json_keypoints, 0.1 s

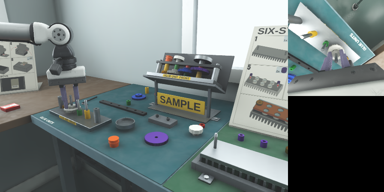R 605 101 43, 1 1 -100, -70 71 0, 24. Base. Camera 165 -443 269, 82 49 -30, 50 -87 -4
{"arm": {"points": [604.6, 99.7, 163.1, 620.7, 84.9, 43.1, 589.7, 116.2, 43.1]}, "base": [0.0, 0.0, 0.000]}

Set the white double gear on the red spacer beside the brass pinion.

{"arm": {"points": [604.4, 98.7, 162.1, 625.8, 78.6, 42.1, 584.2, 120.5, 42.2]}, "base": [0.0, -0.1, 0.000]}
